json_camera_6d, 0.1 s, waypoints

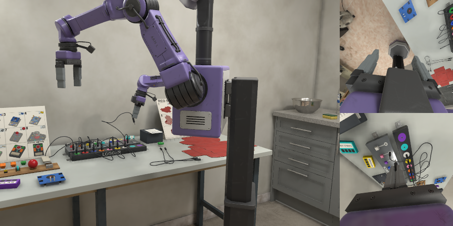R -210 18 1774, -28 96 3, 35 14 -93, 5. L -382 -111 1131, -1 99 16, 26 -15 95, 94. Base. Camera 503, 1 -99 -16
{"right": {"position": [-0.210, 0.018, 1.774], "rotation": [0.893, 0.248, 0.375, 0.351, 0.136, -0.927], "gripper": 0.005}, "left": {"position": [-0.382, -0.111, 1.131], "rotation": [-0.965, -0.054, 0.255, 0.260, -0.149, 0.954], "gripper": 0.094}, "base": [0.000, 0.000, 0.000]}

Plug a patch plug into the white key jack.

{"right": {"position": [-0.215, 0.089, 1.838], "rotation": [0.736, 0.438, 0.515, 0.515, 0.130, -0.847], "gripper": 0.000}, "left": {"position": [-0.382, -0.111, 1.131], "rotation": [-0.965, -0.053, 0.255, 0.260, -0.149, 0.954], "gripper": 0.094}, "base": [0.000, 0.000, 0.000]}
